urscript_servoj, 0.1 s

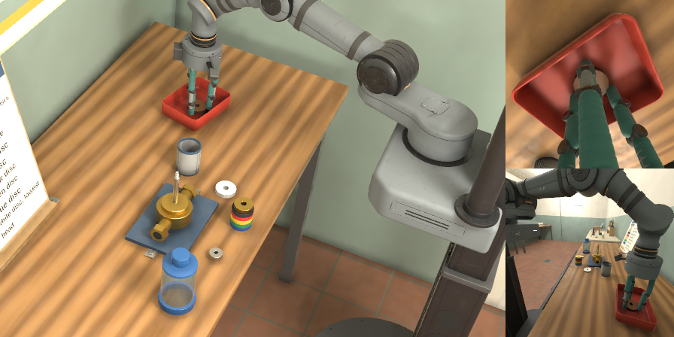R joints 17 -4 73 56 -16 60 -26, 686 -158 22, 0 0 -100, -6 -100 0, 46. Torso joints 825. Camera 17 1475 1394, 21 -71 -67, -92 -38 12
servoj([0.3009, -0.0720, 1.2668, 0.9778, -0.2841, 1.0488, -0.4504])
rq_move(163)
set_torso([0.825])

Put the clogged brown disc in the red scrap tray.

rq_move(141)
